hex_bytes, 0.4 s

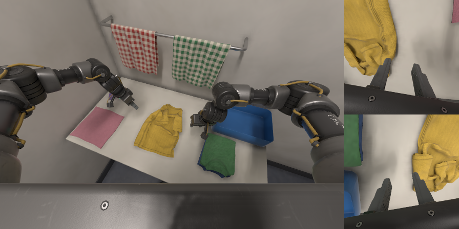R 131 608 340, -18 95 25, -98 -16 -8, 39. L -231 607 475, 30 95 7, -69 16 70, 39. Base. Head 0 56. Camera 759, 0 83 56, 100 0 0

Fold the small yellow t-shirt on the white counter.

758912913864863881967800800800800800800A4A800800800800800
